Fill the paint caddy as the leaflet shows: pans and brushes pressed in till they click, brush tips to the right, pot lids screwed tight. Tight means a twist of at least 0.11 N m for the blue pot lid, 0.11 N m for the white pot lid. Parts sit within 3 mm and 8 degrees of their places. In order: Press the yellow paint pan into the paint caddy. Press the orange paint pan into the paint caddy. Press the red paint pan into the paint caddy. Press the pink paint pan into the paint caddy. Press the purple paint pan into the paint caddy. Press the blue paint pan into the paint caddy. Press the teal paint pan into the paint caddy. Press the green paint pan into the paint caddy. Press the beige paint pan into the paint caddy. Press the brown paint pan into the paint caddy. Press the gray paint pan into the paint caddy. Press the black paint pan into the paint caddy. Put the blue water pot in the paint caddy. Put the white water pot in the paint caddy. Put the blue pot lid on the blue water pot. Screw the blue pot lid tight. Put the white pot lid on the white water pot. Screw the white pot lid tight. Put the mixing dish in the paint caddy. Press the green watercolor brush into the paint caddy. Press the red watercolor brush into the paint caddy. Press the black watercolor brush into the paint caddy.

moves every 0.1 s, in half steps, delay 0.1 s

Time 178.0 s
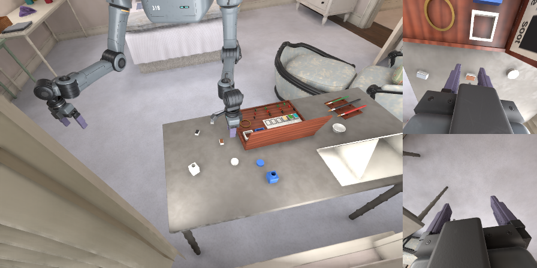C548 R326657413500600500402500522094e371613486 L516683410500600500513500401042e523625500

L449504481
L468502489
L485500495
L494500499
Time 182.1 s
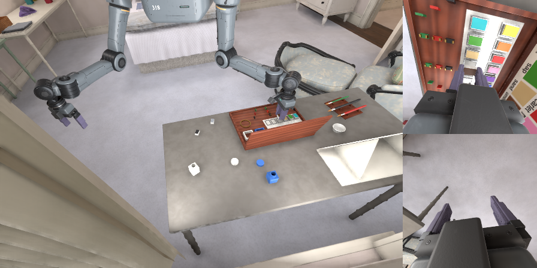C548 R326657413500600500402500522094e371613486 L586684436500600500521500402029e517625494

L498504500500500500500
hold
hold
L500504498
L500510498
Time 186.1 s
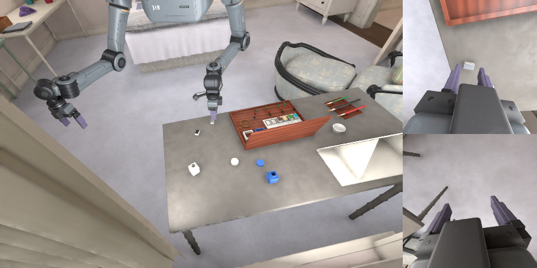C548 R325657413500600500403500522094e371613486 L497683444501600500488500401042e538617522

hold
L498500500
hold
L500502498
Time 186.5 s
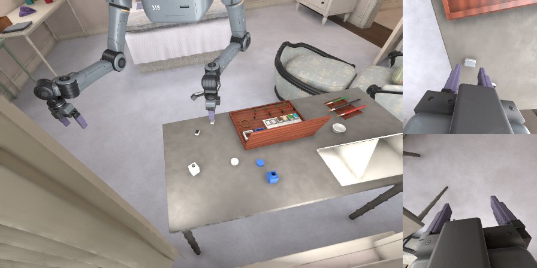C548 R326657413500600500402500522094e371613486 L495684444500600500488500401042e539617521

L500518500
L500534500
L500538500
L500534500
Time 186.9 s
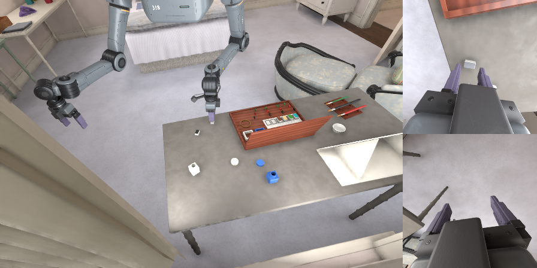C548 R326657413500600500402500522094e371613486 L495687444500600500488500401042e536618522

L500526500
L500518500500500500482
L500510500
hold
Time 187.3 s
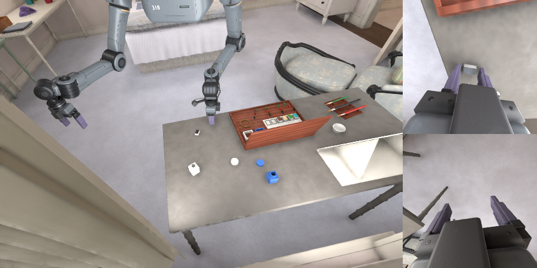C548 R326657413500600500402500522094e371613486 L495693444500600500488500401042e532618522

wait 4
L500500500500500500492
hold
hold
L500486500500500500490
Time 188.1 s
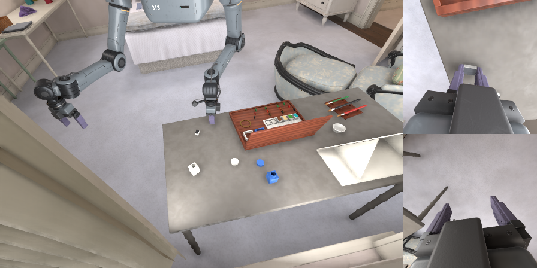C548 R326657413500600500402500522094e371613486 L495694444500600500488500401029e532618523

L506472499
L532466495498498498500
L560466488497494493500
L585470485499492494500
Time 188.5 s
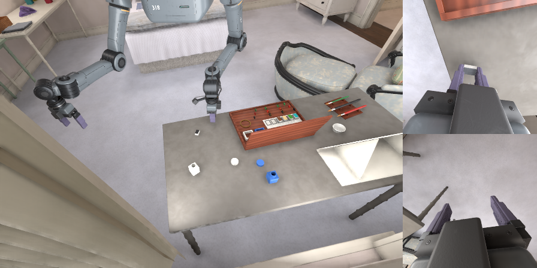C548 R326657413500600500402500522094e371613486 L498689443501600499489499401029e535618523

L598476482499490494500
L600482482501488494500
L602486481501486496500
L606488484500486498500
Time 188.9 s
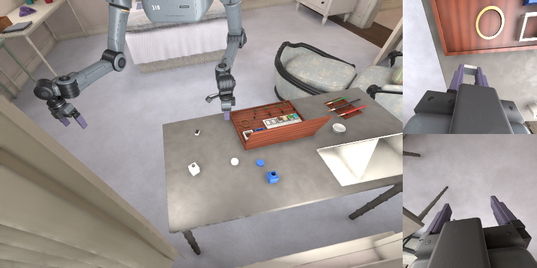C548 R326657413500600500403500522094e371613486 L518683440505600499496500400029e533616527

L605490488503486497500
L604494490503486497500
L606494492502486498500e464516466
L604496493502486498500e475518456
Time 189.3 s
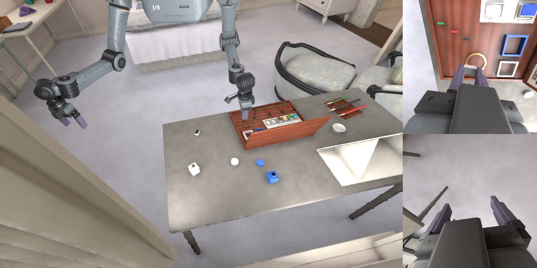C548 R326657413500600500403500522094e371613486 L541681437506600501507501400029e521619524

L604498492502488498500e491518445
L605498488502490502500e490518432
L599502488499490506500e488518422
L580512490494492507500e491514427
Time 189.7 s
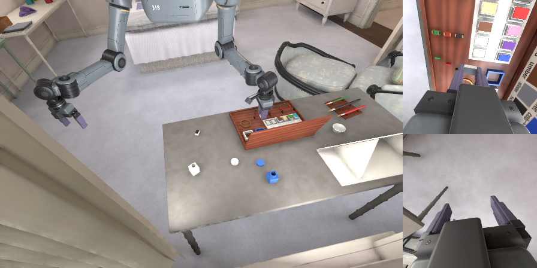C548 R326657413500600500403500522094e371613486 L564680435505600504516503401029e516623511

L561520493495494505500e496508440
L534524495497496503500e500504463
L513524499
L502514500
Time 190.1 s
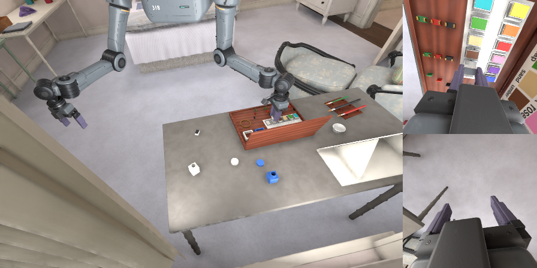C548 R326657413500600500402500522094e371613486 L577683434500600501521501402029e515625498

hold
L500500498
hold
hold
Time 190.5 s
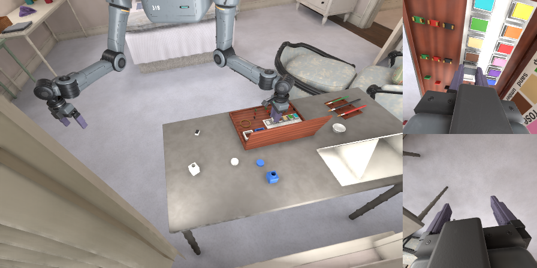C548 R326657413500600500402500522094e371613486 L578686434500600500521500402029e515625498

hold
L500504500
L498510500
L498512502
L500512500
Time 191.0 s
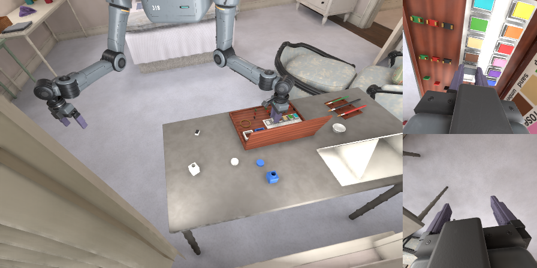C548 R326657413500600500402500522094e371613486 L578687434500600500521500402029e515625497

L500514500
L500512500
L500510500
hold
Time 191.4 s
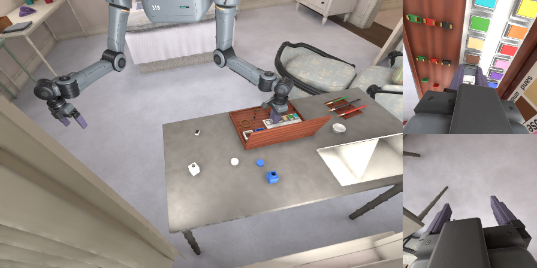C548 R326657413500600500402500522094e371613486 L578689434500600501521501402029e515625497

hold
L500506500
L500502500498500500514
L500502500498500500509
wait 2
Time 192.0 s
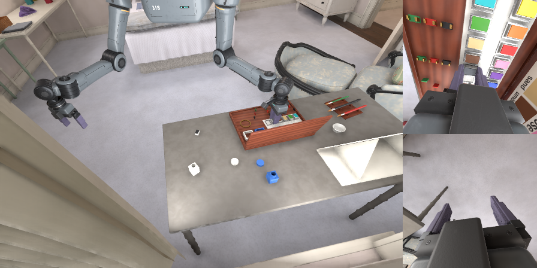C548 R326657413500600500402500522094e371613486 L578689434500600500521501402029e514625497

hold
hold
L500496498
L500484498
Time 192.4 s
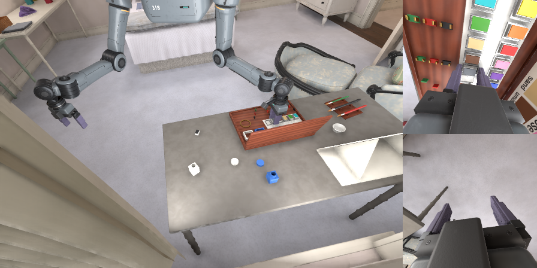C548 R326657413500600500402500522094e371613486 L578689434500600500521500402038e514625497

L494470499
L468468495500500498500
L437474491502502498504
L413484487500508498500
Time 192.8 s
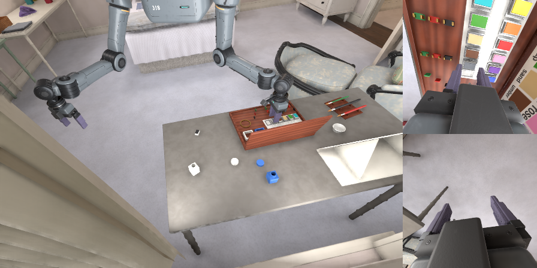C548 R326657413500600500402500522094e371613486 L575684433501600500521500402038e514625500

L399490485501512496500
L393496483501514496500
L393500483500518498500
L391502485498520498500
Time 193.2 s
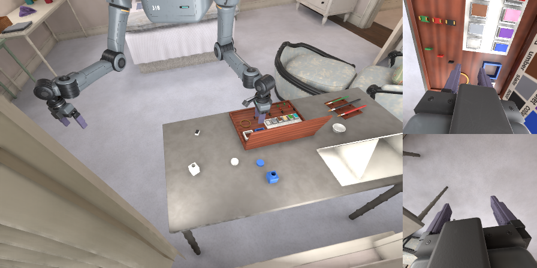C548 R326657413500600500403500522094e371613486 L554681430504600501513500401042e517623512

L390502487498520498500
L392502489500518498500
L392502489498520498500
L390502491498520498500
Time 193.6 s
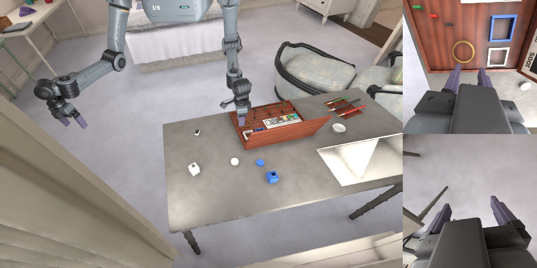C548 R326657413500600500402500522094e371613486 L529682427506600500499500400042e528621517

L389502493500520498500
L391502493500520498500
L393504494498518498500
L391504493498516498500
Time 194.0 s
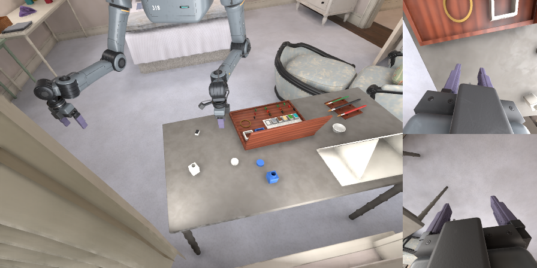C548 R326657413500600500403500522094e371613486 L505682426509600499484500401042e538622508

L395502492500514498500
L406500490500510500500
L420500491500508500500
L444502494
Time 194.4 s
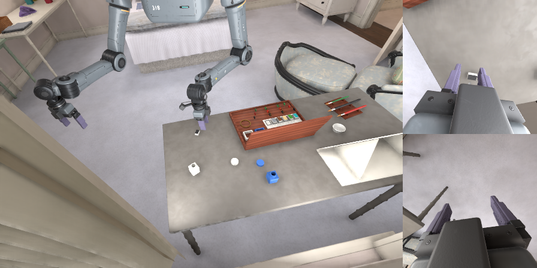C548 R326657413500600500403500522094e371613486 L482683425510599497473500404042e536624493

L466500495
L484500497
hold
hold
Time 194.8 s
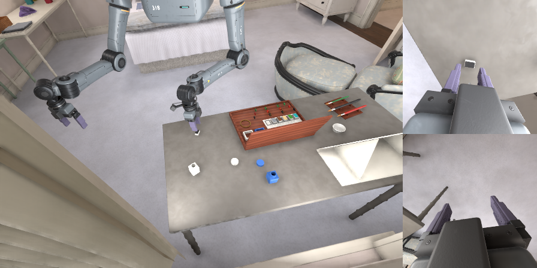C548 R326657413500600500402500522094e371613486 L473683424511599497472500404042e532624488

hold
L500518500
L500536500
L500540500
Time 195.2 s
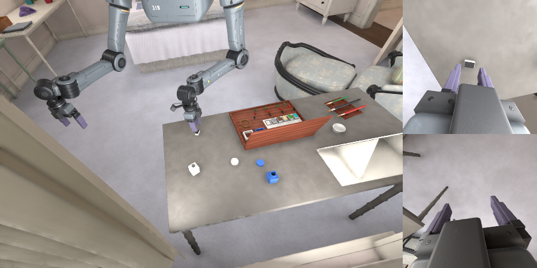C548 R326657413500600500403500522094e371613486 L473685424510599497472500404042e531624488

L500534500
L500526500
L502516500500498500482
L500508500
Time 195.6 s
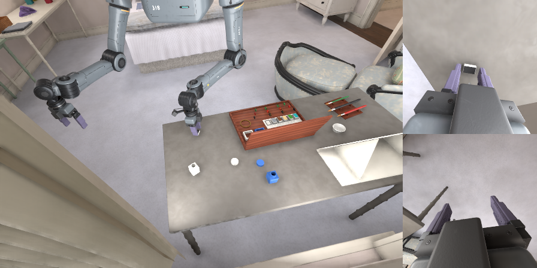C548 R326657413500600500402500522094e371613486 L474692424510599497472500404042e529625490

L500504500
L500502500
hold
hold
L500500500500500500492
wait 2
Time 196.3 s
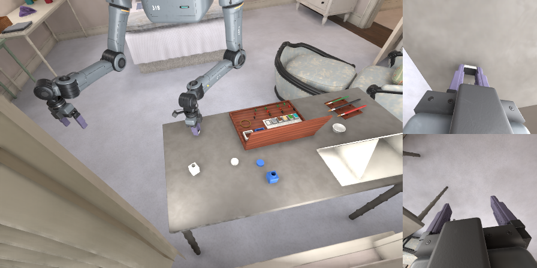C548 R326657413500600500403500522094e371613486 L474693424510599497472500404029e528625490

L500486500500500500490
L506472501
L532464503500498500500
L562464505500494500500
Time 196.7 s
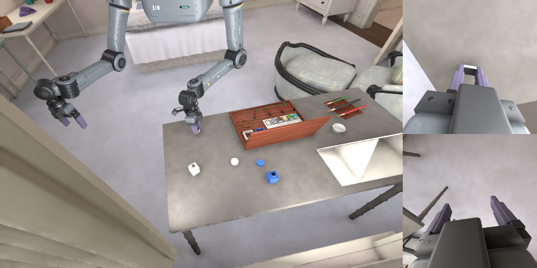C548 R326657413500600500403500522094e371613486 L475689424510599497472500404029e530625490

L587472506500490500500
L600480509500488500500
L604484510498486498500
L605486508498484498500e520486559
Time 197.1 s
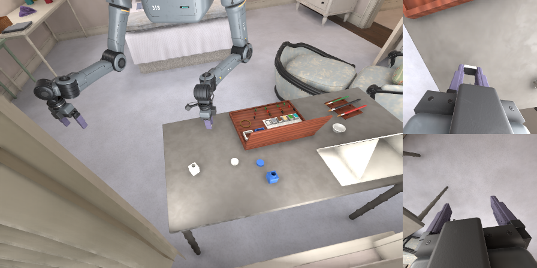C548 R326657413500600500402500522094e371613486 L494683426510600498480500402029e538623499

L607488506500482498500
L604490510500482500500
L604492510500482500500
L605492508500482498500
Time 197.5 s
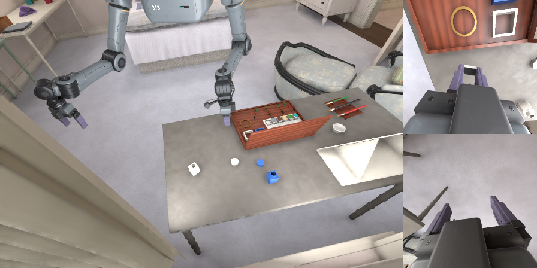C548 R326657413500600500402500522094e371613486 L518681428510599499494499400029e539620513

L605494508500482498500
L607494508500482498500
L605496508500482498500
L605498506500484498500
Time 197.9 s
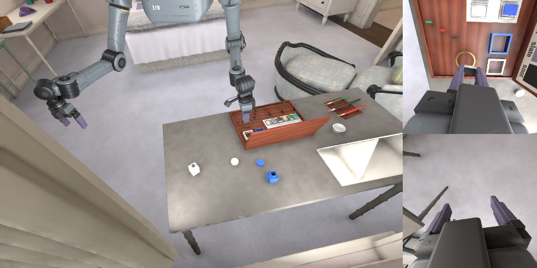C548 R326657413500600500402500522094e371613486 L542679430511599501508500400029e531620519

L605502506500486500500
L599506505500486500500
L581516503500488500500
L563524501500492500500
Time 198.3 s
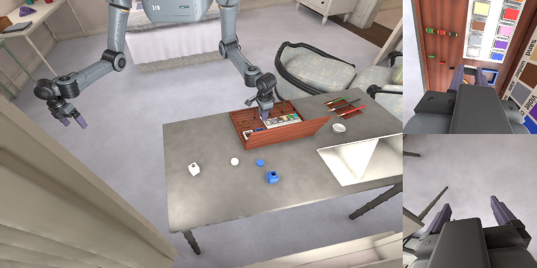C548 R326657413500600500403500522094e371613486 L564680432510599502519500402029e522622514

L535528499
L511526498
hold
L498504500
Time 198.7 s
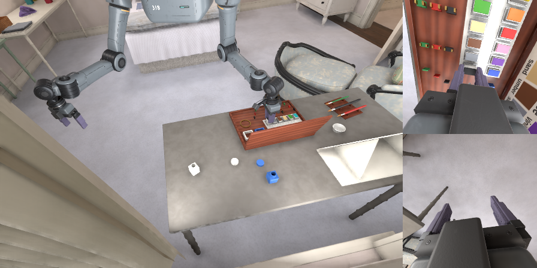C548 R326657413500600500402500522094e371613486 L571686432510599503521500402029e520624508

hold
hold
L500506500
L500510500
L500512498
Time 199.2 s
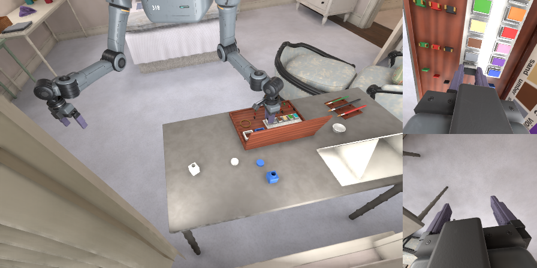C548 R326657413500600500402500522094e371613486 L571686432510599502521500402029e520624508

L500512498
L500514500
L500512500
L500510498
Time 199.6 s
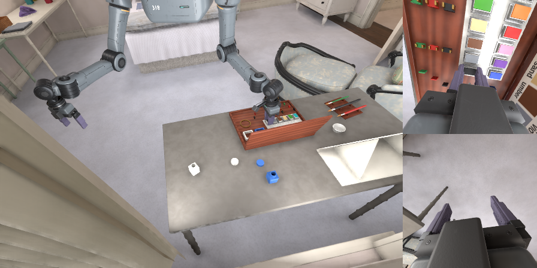C548 R326657413500600500402500522094e371613486 L571689432510599503521500402029e519624507

hold
hold
L500506498
L500504498498500500514
L500502498498500500509
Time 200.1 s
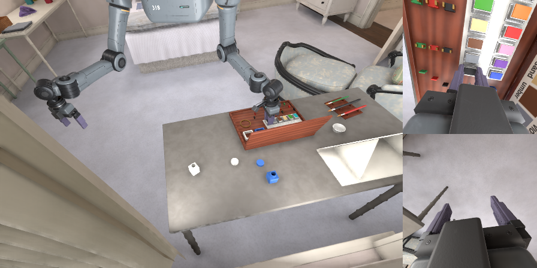C548 R326657413500600500402500522094e371613486 L571689432510599503521500402029e520624507

hold
hold
hold
hold
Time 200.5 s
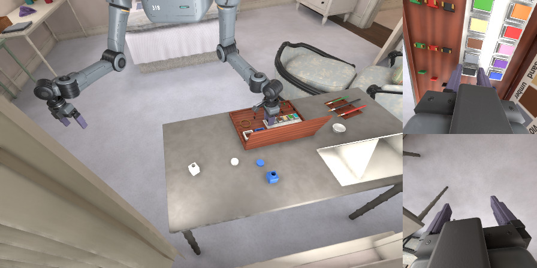C548 R326657413500600500402500522094e371613486 L571689432510599502521500402038e519624507

L500498500
L500484500
L500466498
L501440488502500498500
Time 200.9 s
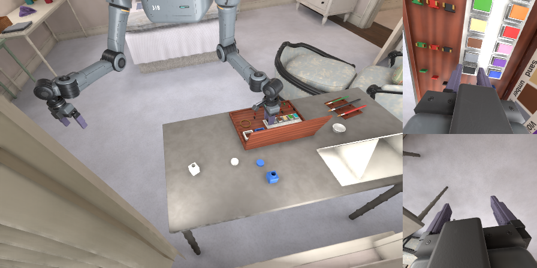C548 R326657413500600500402500522094e371613486 L571686432510599502521500402038e519624508

L497418475503500497516
L497410458495500493500
L494410443488502491500
L488412432483502492500e534500475
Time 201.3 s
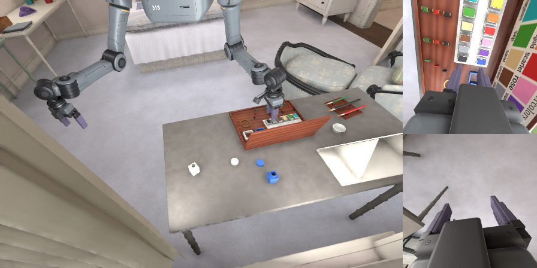C548 R326657413500600500402500522094e371613486 L570669425515599500521497402038e529623509

L486418423481502494500
L483428415484502499500
L480438410487502501500
L478452403491502504500
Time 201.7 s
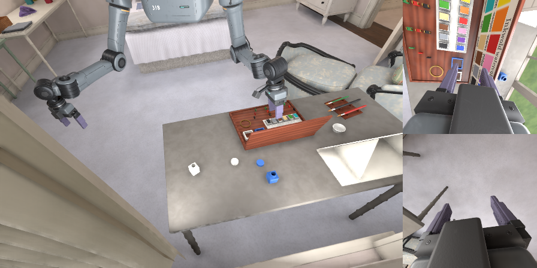C548 R326657413500600500402500522094e371613486 L567651407518598487519484403054e536623500

L475466398494504507500
L474484394496502507500
L474502394497502505500
L479524399499502504500
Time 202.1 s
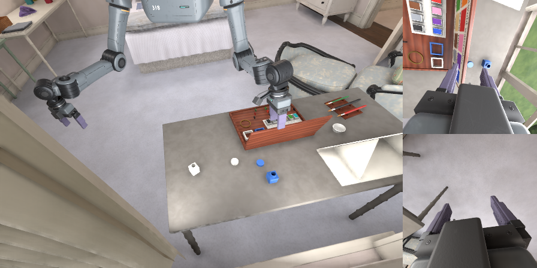C548 R326657413500600500402500522094e371613486 L561646385513598483518481404054e538622480

L484544404503502505500
L488560414511500506500
L490572424519500506500
L493580435521500509500
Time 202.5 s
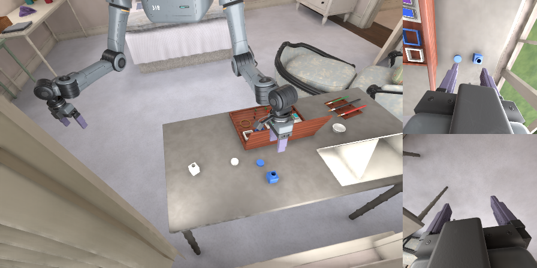C548 R326657413500600500402500522094e371613486 L558656364509599489518488402054e534617459

L498584444516500510500
L499580457510500508500
L498572469502500509500
L497556483499500506500
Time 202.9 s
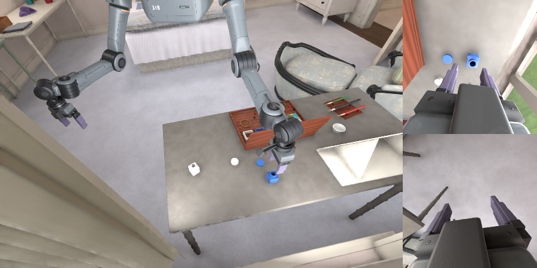C548 R326657413500600500403500522094e371613486 L557673353502600501519501402054e532606440

L497540493
L498522498498500502500
hold
hold
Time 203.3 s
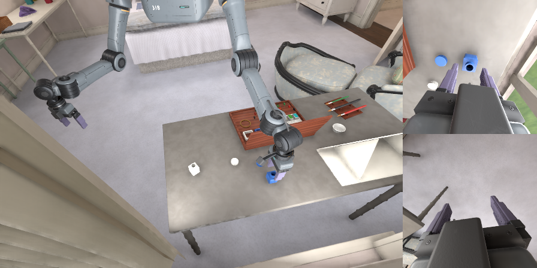C548 R326657413500600500402500522094e371613486 L557680351500600500519500402054e532602434

L500518500
L500536500
L500540500
L500536500
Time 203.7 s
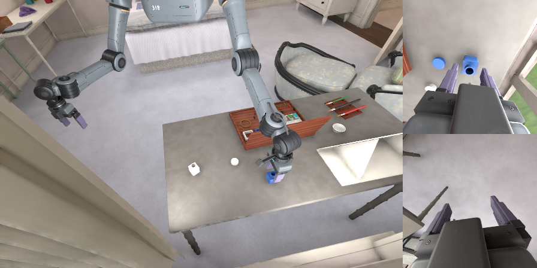C548 R326657413500600500403500522094e371613486 L557685351500600500519500402054e532600433

L500524500
L500516500500500500478
L500510500
L500504500
